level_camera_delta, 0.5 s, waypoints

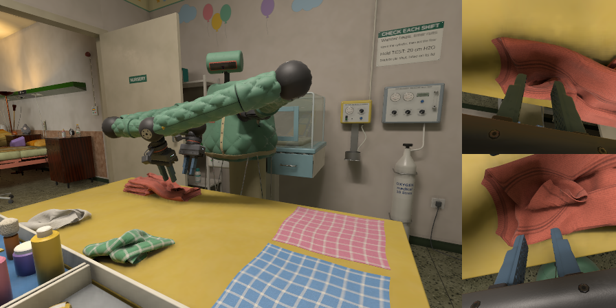R -193 234 1002, -18 94 -29, -86 -1 50, 30. L -248 233 896, 16 94 30, -87 -1 49, 32. Base. Camera 1143, 0 16 99, 100 2 0

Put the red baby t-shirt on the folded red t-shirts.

R534548482500500500500 L533548479500500500499 B500500500
